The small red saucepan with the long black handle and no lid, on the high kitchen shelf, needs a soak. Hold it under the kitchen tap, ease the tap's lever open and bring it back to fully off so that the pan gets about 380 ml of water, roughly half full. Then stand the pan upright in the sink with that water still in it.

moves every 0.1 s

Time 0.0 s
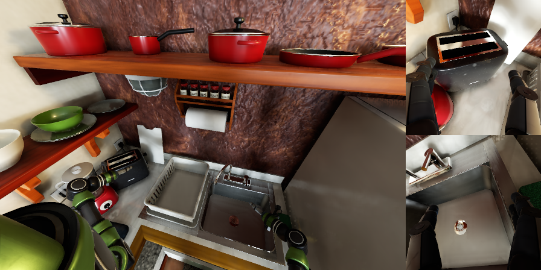C538 R590711343512567573590524463126t500425646i512574647m488574647e557667221 L370669381482551584598499521126t500575645i512426647m488426647e426660275

R501499499 L501499499
R501498499
R501494499e500494501 L501500499e501495499
R501489499e500489500 Le502490499
R500484499e500484500 L501499498e502485498
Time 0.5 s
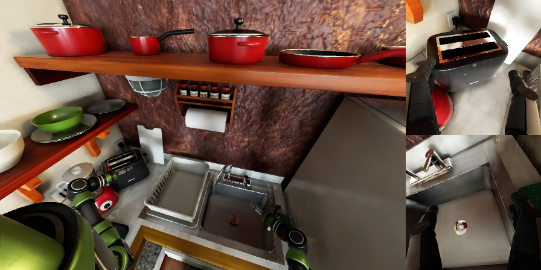C538 R590710343512567573590524463126t500425646i512574647m488574647e557667221 L370671381482551584598499521126t500575645i512426647m488426647e426660275

R500484498e500484500 Le502485498
R500488498e500487500 L500498498
hold
R501497499
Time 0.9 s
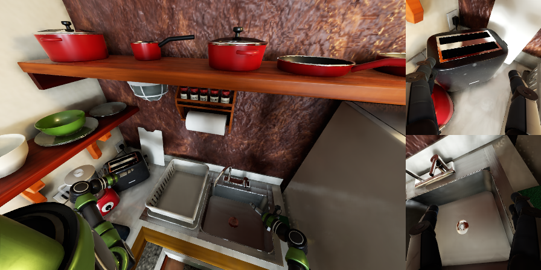C538 R590711343512567573590524463126t500425646i512574647m488574647e557667221 L370675381482551584598499521126t500575645i512426647m488426647e427660274

hold
hold
hold
L508492497501500500500
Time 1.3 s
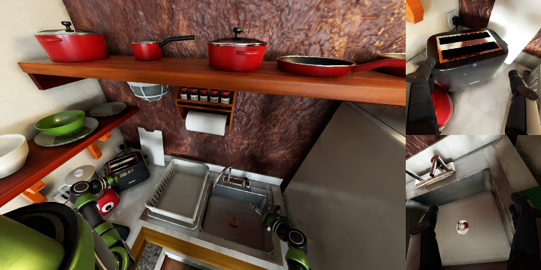C538 R590711343512567573590524463126t500425646i512574647m488574647e557667221 L370675381482551584598499521126t500575645i512426647m488426647e427661274

L517485495502499500500
L529473493502498499500
L537462491502498499500
L541450489502499499500
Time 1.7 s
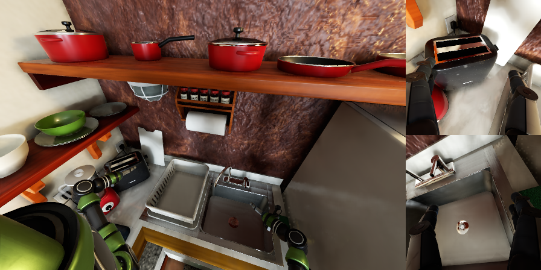C538 R590711343512567573590524463126t500425646i512574647m488574647e558667221 L379667380481550584597498523126t500575645i512426647m488426647e431663271

L542442489502499498500
L538436489502500498500
L534433490502501497500
L529431490
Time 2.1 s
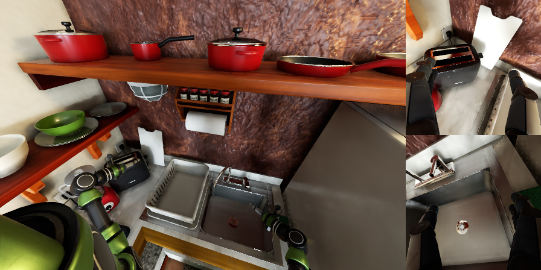C538 R590711343512567573590524463126t500425646i512574647m488574647e557667221 L391647377482549585597495524126t500575645i512426647m488426647e435664270

L527430491500502497500
L524428491500502497500
L522427490500502497500
L519427490500502498500
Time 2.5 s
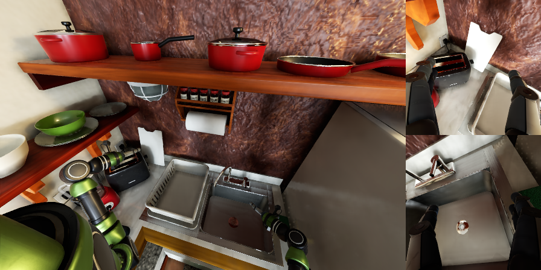C538 R590711343512567573590524463126t500425646i512574647m488574647e557667221 L399624374485550586597492522126t500575645i512426647m488426647e430661277

L517426489500502498500
L515426488499503498500
L514426487
L511426486499502498500
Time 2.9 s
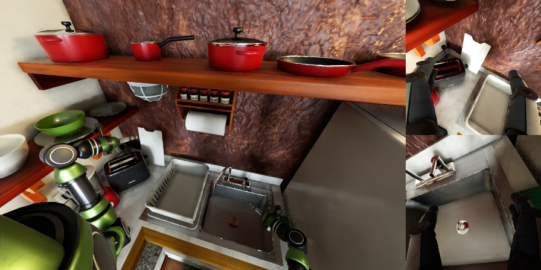C538 R590711343512567573590524463126t500425646i512574647m488574647e557667221 L403600371488551585598490519126t500575645i512426647m488426647e419652290

L509426485500502498500
L506425483500502498500
L504425481500503498500
L503425480500502498500
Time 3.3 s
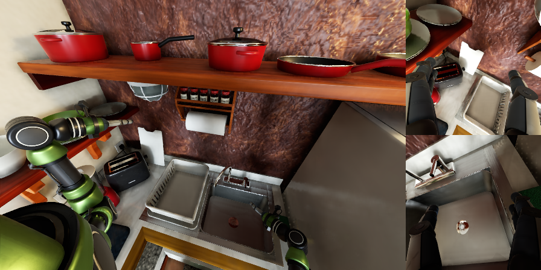C538 R590711343512567573590524463126t500425646i512574647m488574647e557667221 L405576366491551585598488517126t500575645i512426647m488426647e405637302

L501426480500502497500
L501426482500502497500
L501425483499502497500
L503424487499502496500
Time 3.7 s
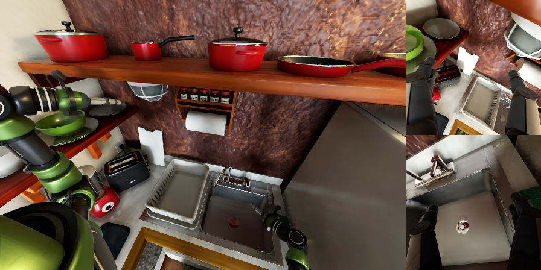C538 R590711343512567573590524463126t500425646i512574647m488574647e558667221 L405553361495552585598485515126t500575645i512426647m488426647e392615310

L504424491499501496500
L507425500499501495500
L509426508498500495500
L513430521497500495500
